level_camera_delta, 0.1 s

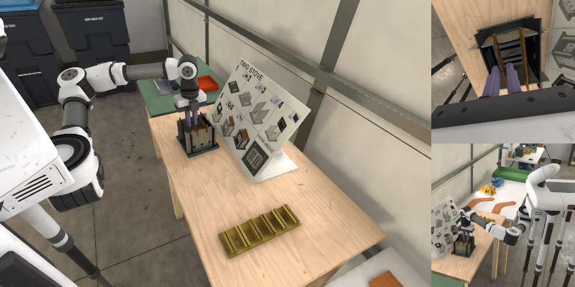R -86 535 725, 0 100 0, 89 0 46, 14. Base. Camera 653, 1 67 75, 100 -2 0

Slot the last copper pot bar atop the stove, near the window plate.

R500496500 B500500500
